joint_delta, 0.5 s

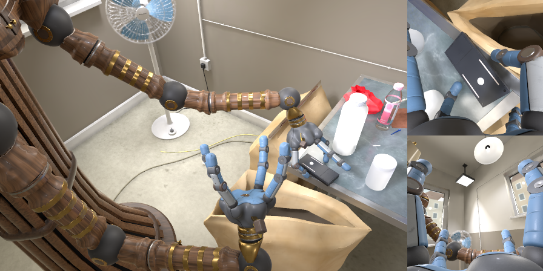R joints 22 11 -5 90 145 -91 71, 599 -234 411, 0 61 79, 64 61 -47, 195, tips 0 -110 179, 109 0 179, 0 109 179, -109 0 179. L joints -6 43 -6 49 28 -69 39, 912 0 15, 31 -45 -84, -84 -55 -1, 86, tips 0 54 179, 142 0 161, 3 -52 178, -144 0 159. Torso joints 350. Camera 534 -714 933, -2 72 -69, 99 -7 -11

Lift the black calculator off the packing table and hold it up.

R500500500501500500501500t500500500i500500500m500500500r500500500 L500503501500502489503471t500481500i503500497m497514501r498500498
